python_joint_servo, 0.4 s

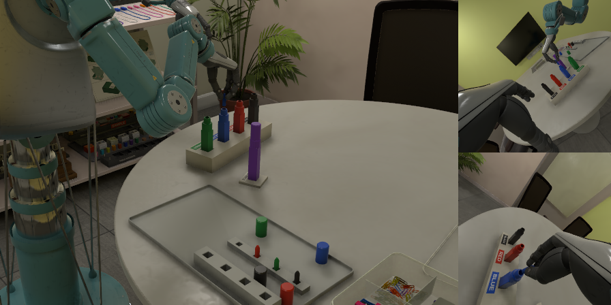R joints 26 33 -33 123 9 -94 52, 467 -218 182, 6 -1 -100, 98 -20 6, 1, tips 16 39 124, 21 55 126, 4 54 125. L joints 68 24 -52 56 100 -69 -64, 592 103 234, 4 -26 -97, -17 95 -26, 96, tips 15 12 123, 21 -106 124, 4 -106 125. Torso joints 351. Base. Camera -444 -1375 747, 56 69 -45, 78 -62 2
right.servo_j([0.452, 0.578, -0.572, 2.155, 0.159, -1.633, 0.904])
right.gripper.move(0.001)
right.move_thumb(0.016, 0.039, 0.124)
right.move_index(0.021, 0.055, 0.126)
right.move_middle(0.004, 0.054, 0.125)
left.servo_j([1.184, 0.411, -0.911, 0.985, 1.753, -1.202, -1.120])
left.gripper.move(0.096)
left.move_thumb(0.015, 0.012, 0.123)
left.move_index(0.021, -0.106, 0.124)
left.move_middle(0.004, -0.106, 0.125)
torso.move(0.351)
base.move(0.000, 0.000, 0.000)

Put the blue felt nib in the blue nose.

right.servo_j([0.449, 0.577, -0.572, 2.151, 0.158, -1.622, 0.905])
right.gripper.move(0.000)
right.move_thumb(0.018, 0.045, 0.122)
right.move_index(0.021, 0.048, 0.123)
right.move_middle(0.005, 0.051, 0.124)
